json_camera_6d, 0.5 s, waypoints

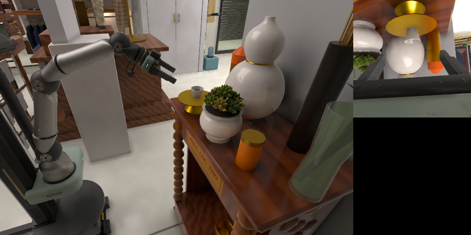R -17 -173 749, 85 43 32, -4 -55 83, 110. Camera 1190, 0 -83 -55
{"arm": {"position": [-0.017, -0.173, 0.749], "rotation": [-0.532, 0.717, 0.451, -0.037, -0.552, 0.833], "gripper": 0.110}}

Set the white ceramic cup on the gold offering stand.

{"done": true}
